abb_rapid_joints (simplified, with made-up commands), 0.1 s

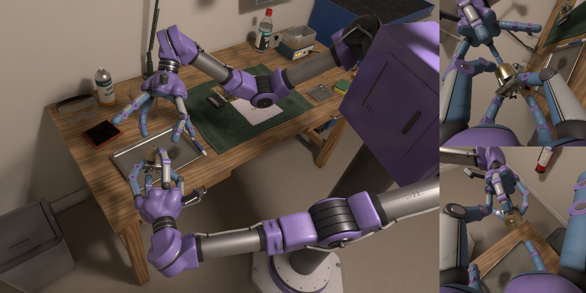R joints 38 17 90 103 -125 124, 701 -198 316, 31 66 -68, 55 -71 -44, 108, tips 0 -71 179, 146 0 158, 0 57 179, -146 0 158. L joints 52 -9 30 -126 101 123, 727 -129 255, -4 -100 0, -95 4 -32, 38, tips 0 26 175, 60 0 179, 0 -32 179, -59 0 178. Camera 782 438 993, -27 -61 -75, -95 30 10
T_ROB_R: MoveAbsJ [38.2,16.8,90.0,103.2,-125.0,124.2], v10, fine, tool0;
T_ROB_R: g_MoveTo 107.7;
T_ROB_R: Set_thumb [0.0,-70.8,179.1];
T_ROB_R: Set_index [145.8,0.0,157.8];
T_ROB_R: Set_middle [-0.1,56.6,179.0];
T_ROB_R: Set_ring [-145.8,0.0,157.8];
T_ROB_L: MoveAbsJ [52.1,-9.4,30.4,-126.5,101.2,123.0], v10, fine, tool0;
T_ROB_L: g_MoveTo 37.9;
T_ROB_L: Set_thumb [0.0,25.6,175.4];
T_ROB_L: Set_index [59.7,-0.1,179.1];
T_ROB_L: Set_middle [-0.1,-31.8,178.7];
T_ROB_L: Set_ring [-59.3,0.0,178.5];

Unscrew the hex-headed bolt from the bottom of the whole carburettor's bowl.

T_ROB_R: g_MoveTo 86.1;
T_ROB_R: Set_thumb [0.0,-58.7,179.1];
T_ROB_R: Set_index [145.9,0.0,158.1];
T_ROB_R: Set_middle [-0.2,44.6,179.0];
T_ROB_R: Set_ring [-145.0,0.0,157.9];
T_ROB_L: MoveAbsJ [52.1,-9.4,30.4,-126.4,101.2,123.0], v10, fine, tool0;
T_ROB_L: g_MoveTo 23.1;
T_ROB_L: Set_thumb [0.0,-0.7,160.0];
T_ROB_L: Set_index [59.4,-0.1,179.1];
T_ROB_L: Set_middle [0.8,20.7,135.3];
T_ROB_L: Set_ring [-59.4,0.0,178.4];
